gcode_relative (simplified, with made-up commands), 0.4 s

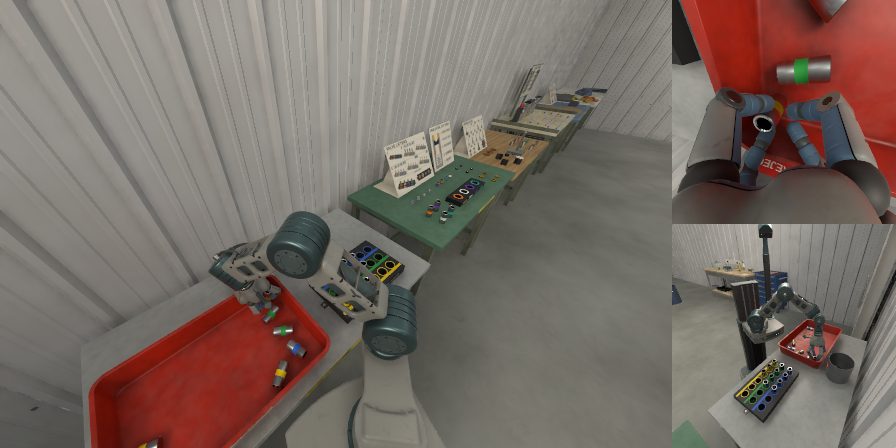R 544 187 857, 24 -19 -95, 35 93 -10, 30, tips 0 -30 157, 18 0 152, 0 19 153, -31 0 157. Base. Camera 19 130 1562, 72 -31 -63, -39 -92 0

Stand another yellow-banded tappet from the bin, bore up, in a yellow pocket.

G91 G1 X0.1 Y0.2 Z43.1 A0.0 B0.0 C0.0 S15.5
